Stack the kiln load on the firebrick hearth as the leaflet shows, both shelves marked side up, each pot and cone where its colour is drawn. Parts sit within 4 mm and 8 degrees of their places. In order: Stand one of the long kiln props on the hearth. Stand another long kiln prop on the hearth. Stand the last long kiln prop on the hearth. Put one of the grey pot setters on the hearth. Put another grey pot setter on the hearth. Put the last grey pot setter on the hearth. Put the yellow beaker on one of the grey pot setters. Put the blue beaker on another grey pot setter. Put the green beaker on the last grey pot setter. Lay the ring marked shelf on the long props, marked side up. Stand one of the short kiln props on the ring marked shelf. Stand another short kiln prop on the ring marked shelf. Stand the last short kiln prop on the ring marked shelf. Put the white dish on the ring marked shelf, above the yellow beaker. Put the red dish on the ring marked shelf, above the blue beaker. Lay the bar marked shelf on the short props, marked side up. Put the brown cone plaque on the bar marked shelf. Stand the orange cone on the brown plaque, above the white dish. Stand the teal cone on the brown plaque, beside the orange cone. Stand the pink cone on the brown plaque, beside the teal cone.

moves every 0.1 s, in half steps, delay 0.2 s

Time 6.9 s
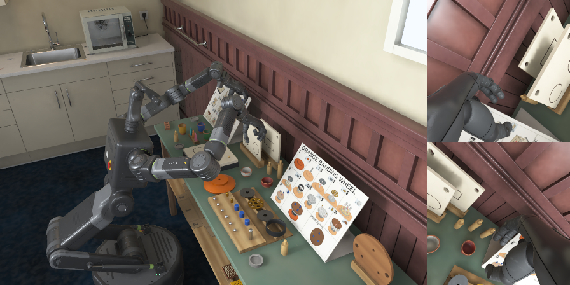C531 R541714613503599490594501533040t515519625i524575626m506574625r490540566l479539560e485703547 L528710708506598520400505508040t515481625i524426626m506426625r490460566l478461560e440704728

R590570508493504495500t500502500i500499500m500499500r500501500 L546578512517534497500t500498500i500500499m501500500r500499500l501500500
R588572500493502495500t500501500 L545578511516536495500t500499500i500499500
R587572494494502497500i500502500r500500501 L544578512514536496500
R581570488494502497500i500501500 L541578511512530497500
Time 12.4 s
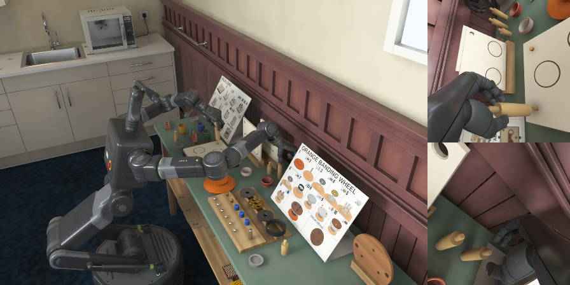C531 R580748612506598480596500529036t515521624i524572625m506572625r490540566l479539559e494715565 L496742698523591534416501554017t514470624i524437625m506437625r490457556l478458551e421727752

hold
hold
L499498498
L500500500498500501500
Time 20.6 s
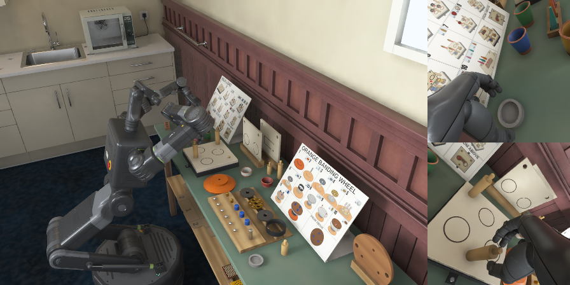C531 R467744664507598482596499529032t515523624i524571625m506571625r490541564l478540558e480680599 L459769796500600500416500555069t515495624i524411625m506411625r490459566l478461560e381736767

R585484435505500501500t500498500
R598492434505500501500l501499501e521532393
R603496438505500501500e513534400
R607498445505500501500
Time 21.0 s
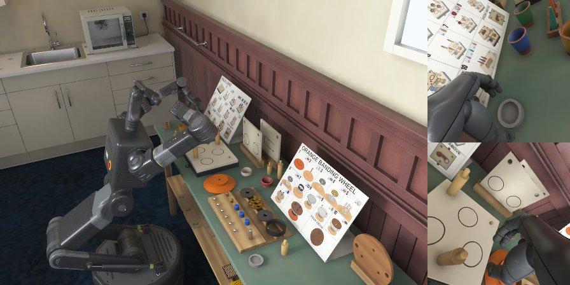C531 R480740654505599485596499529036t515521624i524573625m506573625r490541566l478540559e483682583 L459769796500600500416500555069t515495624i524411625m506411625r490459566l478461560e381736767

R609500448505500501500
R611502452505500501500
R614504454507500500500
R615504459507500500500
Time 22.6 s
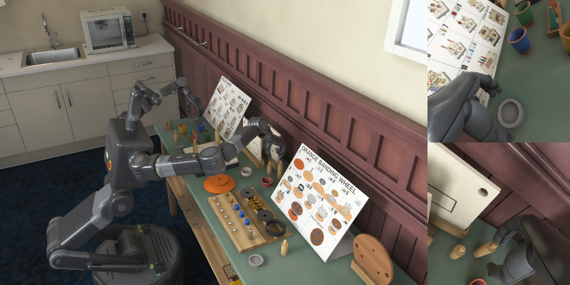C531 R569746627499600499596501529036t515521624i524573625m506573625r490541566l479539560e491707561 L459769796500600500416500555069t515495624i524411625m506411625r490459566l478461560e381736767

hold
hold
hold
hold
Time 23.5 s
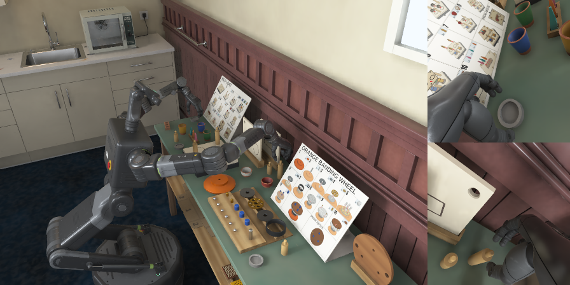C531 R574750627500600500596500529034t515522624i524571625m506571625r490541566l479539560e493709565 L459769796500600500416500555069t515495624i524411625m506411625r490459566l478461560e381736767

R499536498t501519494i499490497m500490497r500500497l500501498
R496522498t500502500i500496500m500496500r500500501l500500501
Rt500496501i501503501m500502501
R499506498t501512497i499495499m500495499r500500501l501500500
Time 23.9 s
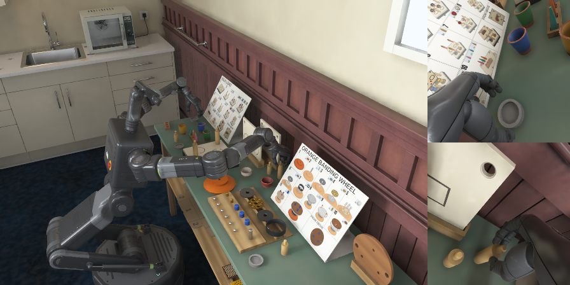C531 R574759627500600500596500529019t515532623i523566624m506566624r490541564l478539558e494714564 L459769796500600500416500555069t515495624i524411625m506411625r490459566l478461560e381736767

Rt503530488i498486495m500487494r500500497l501500497
Rt505539481i498480493m499480491
Rt505536482i498480493r500500497l501500497
Ri497479493m500480491r500500497l501500497
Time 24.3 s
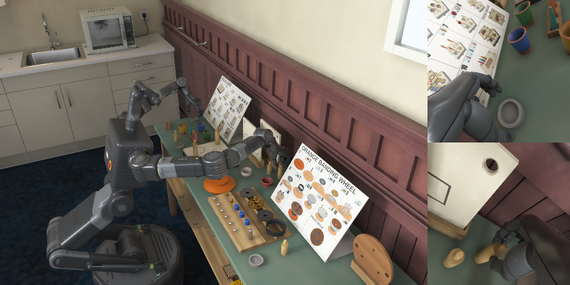C531 R574760627500600500596500529017t515533623i523566624m506566624r490541564l479539558e494714564 L459769796500600500416500555069t515495624i524411625m506411625r490459566l478461560e381736767

hold
R498496497i496479492r500500497l500500498
Rt504534483i497480493m499481492r500500497l500500498
Rt504531485i497482493m498483492
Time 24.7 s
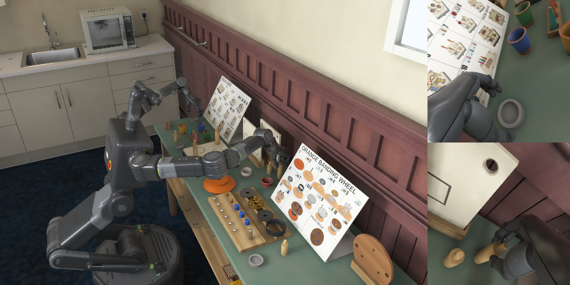C531 R574760627500600500596500529016t515534623i524565625m507565624r490540561l480539554e494714564 L459769796500600500416500555069t515495624i524411625m506411625r490459566l478461560e381736767

Rt504529487i497483494m498484493r500501498l500501498
Rt504527488i496485495
Rt504525489m500486494r499501498
R496486498t504524490i497486495m500487494r499501499l500501499
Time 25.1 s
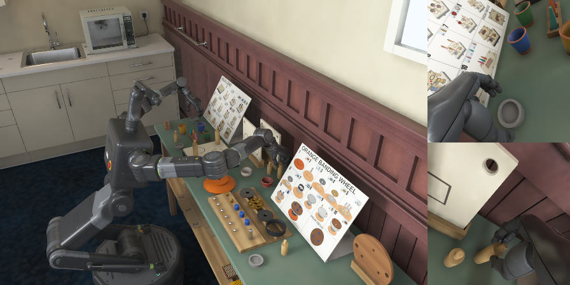C531 R574760627500600500596500529016t515534623i525565625m506565625r491541558l479540552e494714564 L459769796500600500416500555069t515495624i524411625m506411625r490459566l478461560e381736767

R493468495
R477452493500500500500t504523491r500502499l500501500
R456448488m500487495l500501500
R434450494t504525490e484468465
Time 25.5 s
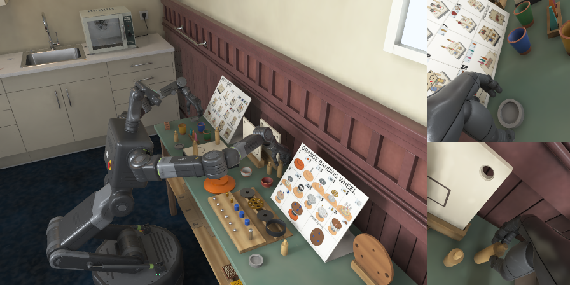C531 R573756627500600500596500529016t515533623i524565625m506565624r490542557l478541551e493713563 L459769796500600500416500555069t515495624i524411625m506411625r490459566l478461560e381736767

R415456505
R403462520t504526489i497485495m500487494
R400470531
R401474544
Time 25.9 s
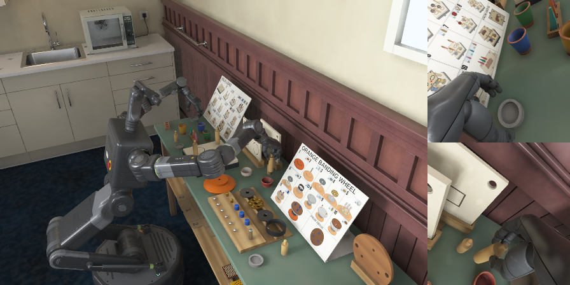C531 R559747627501600500596499529016t515533623i524565625m506564625r490543556l478542551e490707556 L459769796500600500416500555069t515495624i524411625m506411625r490459566l478461560e381736767

R401478553
R404480558t504527488
R408482561
R408488565e503468545
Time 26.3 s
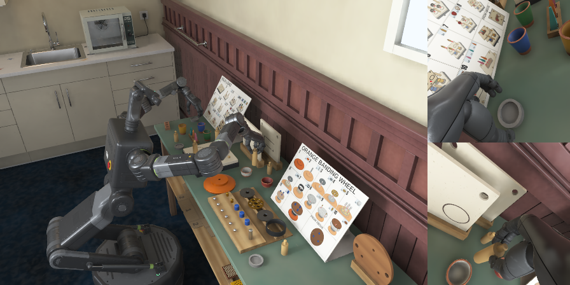C531 R540743636501600500596499529016t516533623i524565625m506564624r490543556l478542551e488703554 L459769796500600500416500555069t515495624i524411625m506411625r490459566l478461560e381736767

R412490567
R417494569
R424498568
R437506555
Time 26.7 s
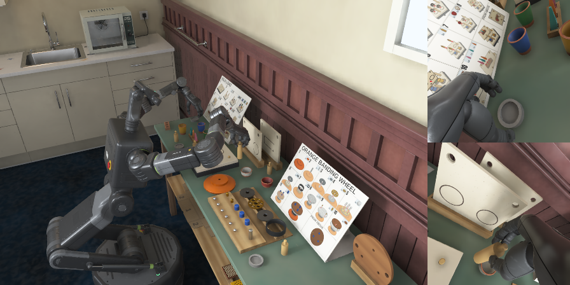C531 R523741650500600500596499529016t516533623i524565625m506564625r490543556l478542551e488697561 L459769796500600500416500555069t515495624i524411625m506411625r490459566l478461560e381736767

R456510540
R474510522
R489504509
hold
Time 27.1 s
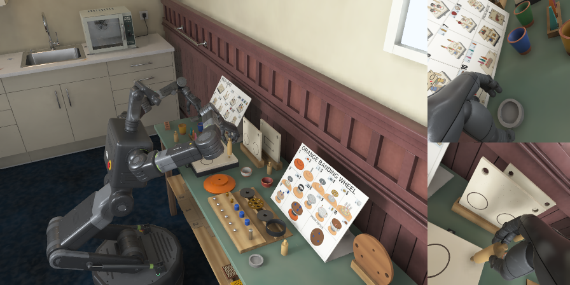C531 R511743660500600500596500529016t516533623i524565625m506564625r490543556l478542551e489695572 L459769796500600500416500555069t515495624i524411625m506411625r490459566l478461560e381736767

hold
R498502497499500498500
R498508497499500494500
R498514497
R499514498 L498498497t500498500i500502500m500503500
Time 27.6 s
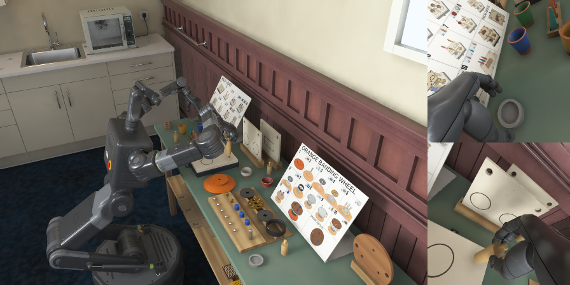C531 R511743661500600500596500529016t516533623i524566625m506564625r490543556l478542551e490695573 L459769796500600500416500555069t515495624i524411625m506411625r490459566l478461560e381736767

R501514497 L498510497t500493500i500503500m500502500
R501514497 L496522498t500498500i500502500m500502500
R498512497 L497530499
R498510497t502521492i498488496m500489495 L499526498t500497500i500503500m500503500
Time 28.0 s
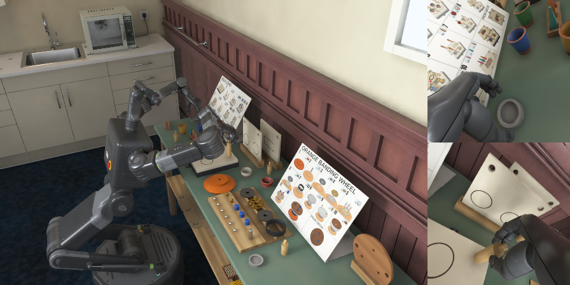C531 R511746661503600499596497529016t516533623i524566625m506564625r490543556l478542551e490696574 L459769796500600500416500555065t515493624i524413625m506413625r490459566l478461560e381737767

Rt501507498i499496499m500496499 L500520496t500495500i500505500m500505500
R499502498t500499500i500501500m500501500 L500510496i500505500m500505500
Rt500499500i500501500 L499504498t500496500i500505500m500505500
Rt500499500i500502500m500502500 Lt500496500i500502500m500502500
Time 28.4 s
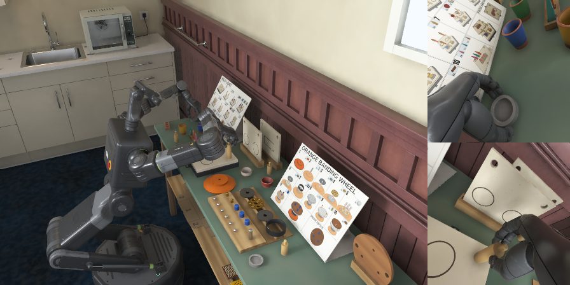C531 R511749661503600499596497529017t516533623i524566625m506564625r490543556l478542551e491697574 L459775796500600500416500555058t515489624i524416625m506416625r490459566l478461560e380739767

Rt500498500i500502500m500502500 Lt501482497i499509499m500508498r500500498l501500498
Rt500496500i500504500m500504500 Lt502469493i498515498m500514496r500500497
Lt503467492i498517498m499516496l501500497
Rt500495500i500501500r500499502l500499501 Lt502473494r500500497l501500497
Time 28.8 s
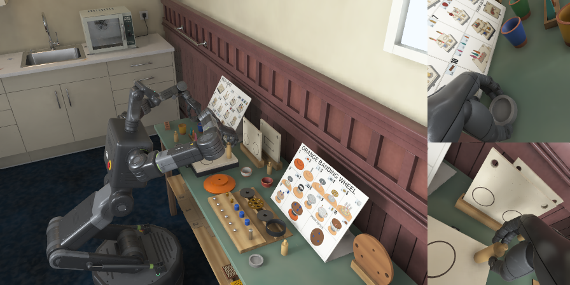C531 R511749661503600499596498529022t515530623i524568625m506567625r490543556l478542551e491697574 L459776796500600500416500555049t515485624i524420625m506420625r490459565l479461559e380739766

R498486497r500500504l500499503 L498488492t501482497i499510499m500510499r500500497
R498468497t500497501m501501500r500499504l501497504 L496472486t501487498i499507499m501507499l500500498
R499454487t500498501r500498506l501499505 L496456465t501490498i500505499m501505499r500500497l500500498
R503454470r500498505 L494446439t500493499i500504499m500504499l500500498e465480504
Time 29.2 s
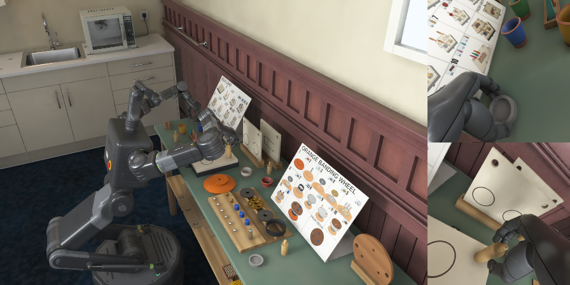C531 R511749661503600499596498529030t515525623i524571625m506570625r490542558l478541552e491697574 L459776796500600500416500555047t515484624i524422626m506421625r490460562l479461556e380739767

R508464447502502499500t500493500i500506500m500506500r500500503l500500503 L494446413t500494500i500503500m500503500r500499497l500499498
R513474423502504499500t500488500i500512500m500512500r500500502 L495446396t500495500i499502500m500502500r500499499
R517486402500506500500t500483500i500517500m500516500r500500502l500500502e481506416 L500450389t500496500m500501500l500499500
R521490388500510500500t500487500m500513500 L505452386t500497500i500502500r500499502l500500502
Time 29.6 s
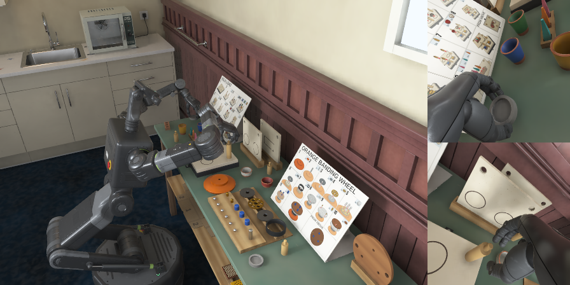C531 R511741656503600500596497529034t515522624i524572625m506572625r490541564l479540557e489694569 L458767786500600500416500555049t515485624i524421625m506421625r490460559l479461553e373736767

R519496382500512500500 L508452387r500500503l500500503
R519502378500514500500 L512456386
R519506378498516501500 L517456386t500493499i499503500m500503499
R517506379499516503500 L520458387t500492499i499504500m500504499r500499499l501500499
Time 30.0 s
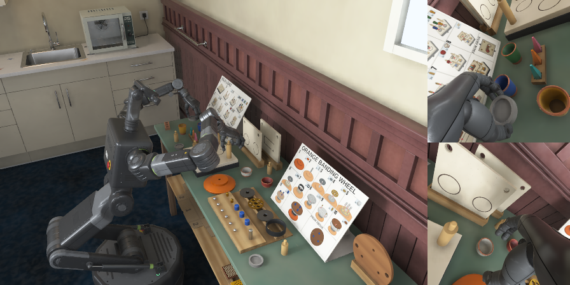C531 R515739636503600500597497523067t515506624i524588625m506588625r490541566l478539559e484697550 L459758764500600500416500555050t515486625i524421626m506420626r490459560l478460554e368733767

R518508381499516503500 L523458389r500499498l501499498
R517510379500514500500e444538419 L527462387
R517512379500516500500 L531464387t501494499i500503499m500503499e574494496
R516514380500516500500 L535468389t501496499m500502499e581488492
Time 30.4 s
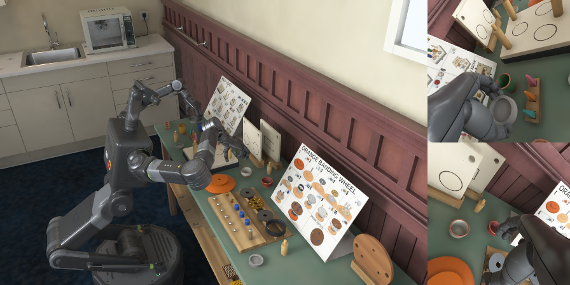C531 R519740612502600500599498513068t515505624i524588625m506589625r490541566l478539559e476705532 L463750742500600500416500555049t515485624i524421626m506421625r490458560l479460554e374733767

R516512380500516500500 L539468389i500502500m500502500r500500501l500501501
R514516381500514500500 L542474390t500494500
R514518381500516500500 L546476392t500491500i499504500m500504500r499500500
R515518383498516501500 L549482397t500490499i499505499m500505499r499500498l500499498
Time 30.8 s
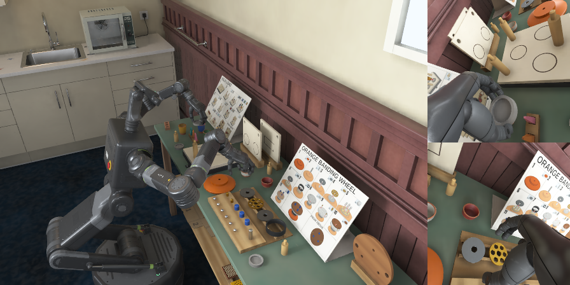C531 R523743588502600500600498502068t515505624i524588625m506589625r490541566l478539559e464714518 L470744720500600500416500555049t515486624i524421625m506421625r490458559l479459554e390732766

R513518384498516501500 L552490403t500492499
R513518384500514500500 L555498408t500494499i500503499m500503499
R510520383500514500500 L555506415t500495500i500503500l501500500
R510520383500516500500 L551516424t500496500i500502500m500502500r500500501l501501501e567496456
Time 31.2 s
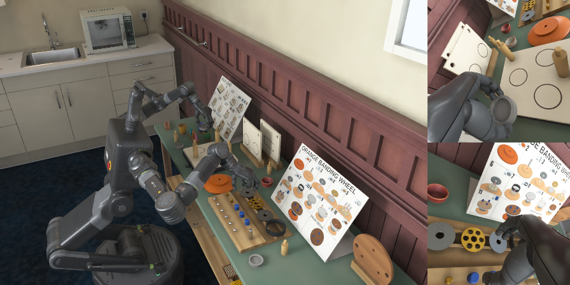C531 R526747565501600500600499491068t515505624i524588625m506589625r490541566l478539559e452723509 L479741699499600500416500555048t515485624i524421625m506421626r490458559l478459553e410730759

R509522384500516500500 L544528437t500495500r500500502l501501502
R510524386500516500500 L540540449t500494500i499503500
R509524384498516501500e466526494 L533552458t500493499m500503499
R508524387498516501500 L526562469t501494499
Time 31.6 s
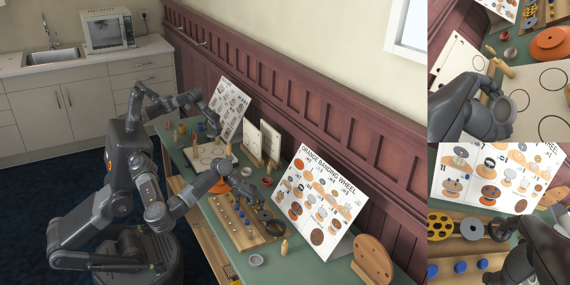C531 R528752541501600501598499481068t515505624i524588625m506589625r490541566l478540559e441730505 L490744684499600500416499555049t515485625i524421625m506421626r490458559l479460554e424729750

R505528386500514500500 L517562481t501495499m500502499
R503532387500514500500 L507556492t500496500i500502500
R503534390499512498500e480516498 L502538496t500494500i500503500m500503500
R501534398499508498500 Lt500492499i500504499
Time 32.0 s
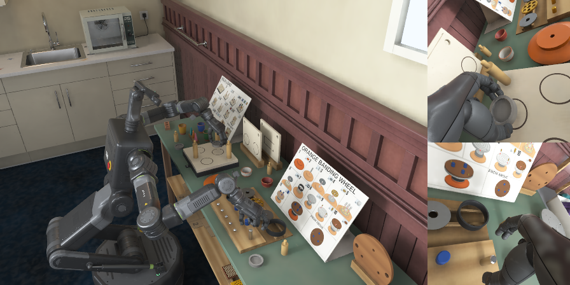C531 R530758518500600501596500471068t515505624i524588625m506589625r490541566l478540559e435735503 L496755677499600500416499555049t515485624i524421626m506421625r490458560l479460555e428735746

R499536415 L498502501t500491499i500505499m500504499r500500498l500499499
R497534439498502501500 Lt500492499i499504499l500499498
R497524467 Lt500495499i499503500m500503499
R497510488499502498500 Li499502500m500502500r500500501l501500500
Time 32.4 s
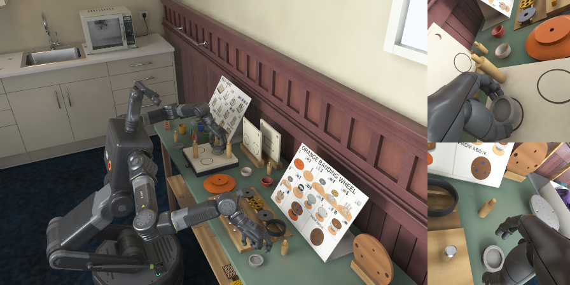C531 R531765498500600501594500466068t515505624i524588625m506589625r490541566l478540559e432737502 L497761676500600500416500555049t515485624i524421625m506421626r490458560l479460554e428738746

Ll501501501
Lt500493500i500504500m500503500
L498498501t500492500m500504499r500500499
Ll500499499
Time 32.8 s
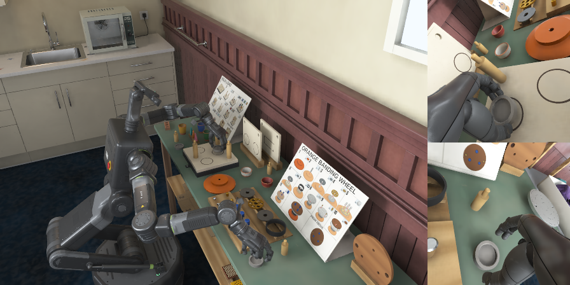C531 R531769493500600500594500465068t515505624i524588625m506589625r490541566l478540559e431737502 L497761676500600500416500555049t515485624i524421625m506420625r490458559l479459553e428738746

Lt501494499
R499496503 L497498502t501495500i499503500m500502500
R499494505 L496500505t501496500i499502500r500500501l500501501
L498500504500498500500t500497500m500501500r500500502l501501502
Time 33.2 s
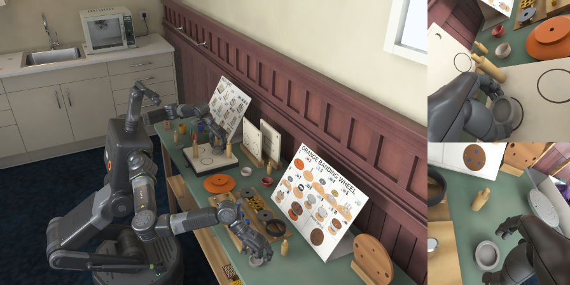C531 R531769493500600500594500465068t515505624i524588625m506589625r490541566l478540559e430737502 L497761676500600500416500555049t515485625i524421626m506421625r490458559l478459553e428738746

Lr500501503l501501503
Lt500495499m500502499
Lt500493499i500503499m500503499l500500501
Lt500492499r500499499l500500499
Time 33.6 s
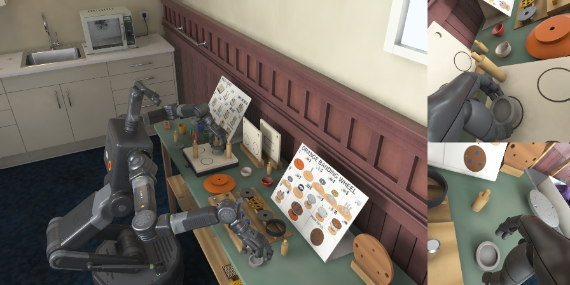C531 R531769494500600500594500465068t515505624i524588625m506589625r490541566l478540559e431737502 L497761677500600500416500554050t515486625i524421626m506420626r490459561l479460555e427738746

L496502500503500498500t500492499i500504499m500504499r500499498l500499498
L495508499505500497500r500499497
L496510498505500497500l500499498
L497510499t500493499m500503500
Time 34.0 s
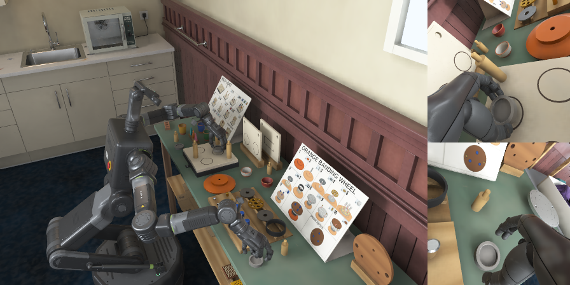C531 R531769494500600500594500465068t515505624i524588625m506589625r490541566l478540559e431737502 L497761677500600501416500554049t515485624i524421625m506421625r490459561l478460555e427738746

L498508501
L497506502t500495500i500503500m500502500
L498502501t500498500i500501500m500501500
L498500501t500501500i500499500m500500499
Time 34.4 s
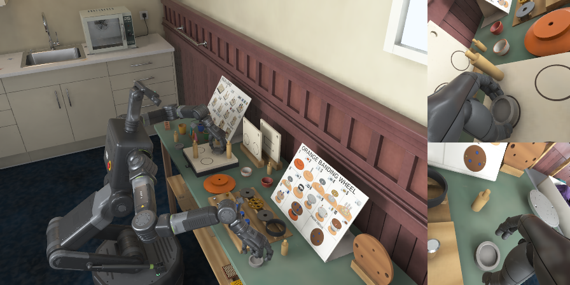C531 R531769494500600500594500465068t515505624i524588625m506589625r490541566l478540559e431737502 L496764676501600503416499554049t515485624i524421625m506421625r490458559l478459553e427739746

L498500501t500501500m500499500
Lt500502500i500498500m500498500
Lt500502500i500497500m500497500
Lt500505500i500495500m500495500r500500501l500500501
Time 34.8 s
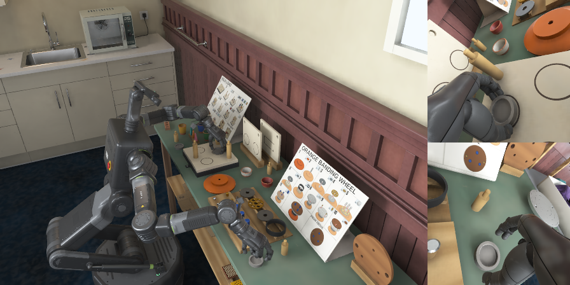C531 R531769494500600500594500465068t515505624i524588625m506589625r490541566l478540559e431737502 L496765676501600503416499554051t515486624i524420625m506420625r490458559l478459553e427740746

Lt500506500i500494500m500495500r500502503l500501503
Lr500502504l500501504
L498494501l500500503
L497474502500502500500r500500502l500500502
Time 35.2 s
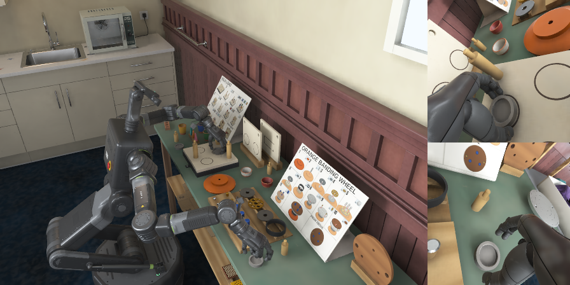C531 R531769494500600500594500465068t515505624i524588625m506589625r490541566l478540559e431737502 L496765676501600503416499554060t514491624i524415625m506415625r490459560l478459554e427740746

L493454504t501502500i499498500m500497500r500500502l500500502
L479446512498508501500r500500502
L463454519498514501500m500498500r500500502l501500501
L446466531498524501500t500501500r500500502l501501501
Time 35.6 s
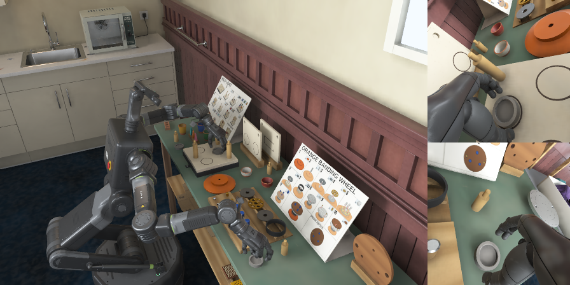C531 R531769494500600500594500465068t515505624i524588625m506589625r490541566l478540559e431737502 L496760677501600503416499555065t515493624i524413625m506413625r490460563l478460558e428738746

L436478537500532500500
L428492544501540502500
L425500546499542503500e441506537
L424506544499542503500
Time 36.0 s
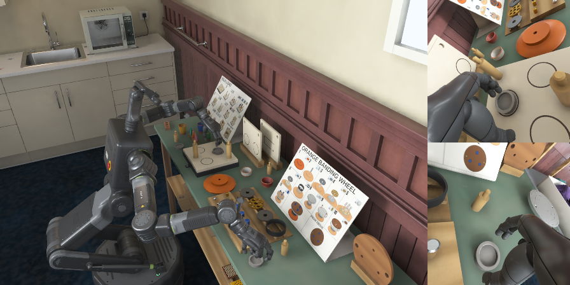C531 R531769494500600500594500465068t515505624i524588625m506589625r490541566l478540559e431737502 L487754682501600502425499566068t515495625i523411625m506411625r490460566l479461559e421736751

L424508544498542501500
L426512543498542501500
L425516546499542503500
L427520545499542503500
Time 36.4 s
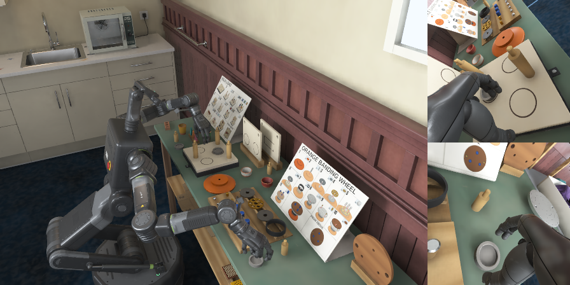C531 R531769494500600500594500465068t515505624i524588625m506589625r490541566l478540559e431737502 L473754690501600502447499585068t515495625i523411625m506411625r490460566l479461559e409738758

L428520544499542503500
L426522543499544503500
L426524543499542503500
L427528542499540503500
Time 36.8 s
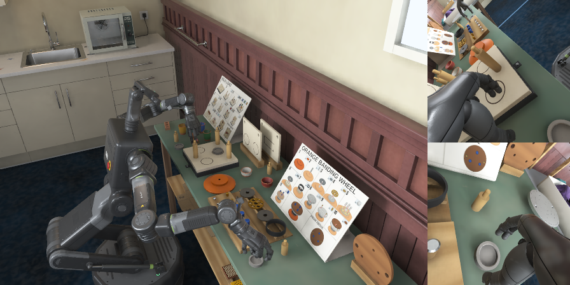C531 R531769494500600500594500465068t515505624i524588625m506589625r490541566l478540559e431737502 L458758699501600501473500596068t515495625i523411625m506411625r490460566l479461559e397741763

L434532541499534503500
L447534533500524500500
L463532524500512500500
L479520512
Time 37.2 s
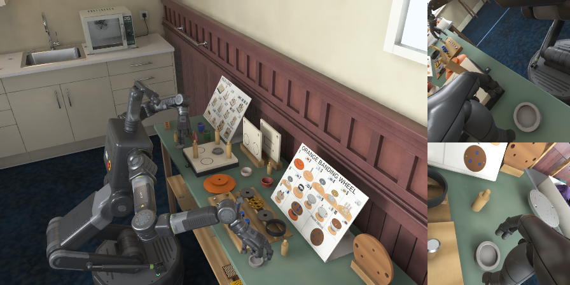C531 R531769494500600500594500465068t515505624i524588625m506589625r490541566l478540559e431737502 L444764707500600500500500600068t515495625i523411625m506411625r490460566l479461559e385742765

L490508503
hold
hold
hold
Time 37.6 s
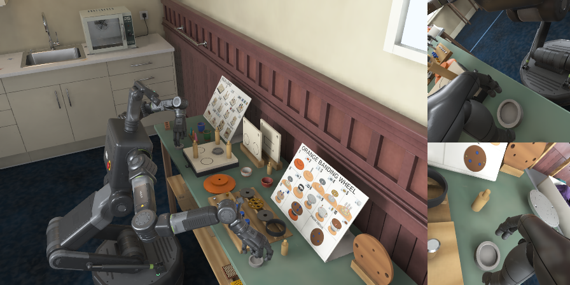C531 R531769494500600500594500465068t515505624i524588625m506589625r490541566l478540559e431737502 L440768710500600500505500600068t515495625i523411625m506411625r490460566l479461559e379743766

L501512502t500498500i500502500m500501500
L501526502t500487500i500507501m500506500r500499498l500500499
L501534502t500497500i500503500m500502500r500499500l501500500e493504500
L498530501t500487499i500508500m500507499r500499498l500500499
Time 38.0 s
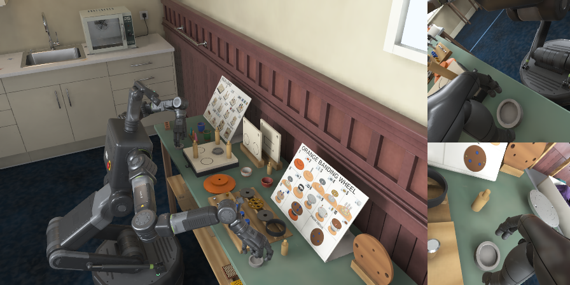C531 R531769494500600500594500465068t515505624i524588625m506589625r490541566l478540559e431737502 L440770710500600500505500600067t515494625i523412625m506412625r490460566l479461559e379743766

L498522501t500500499i500501500m500502500r500500501l500500501
L498514501t500497500i500505500m500505500
Lt500497500i500502500m500502500
Lt501480497i500511499m500509498r500500499l500500498
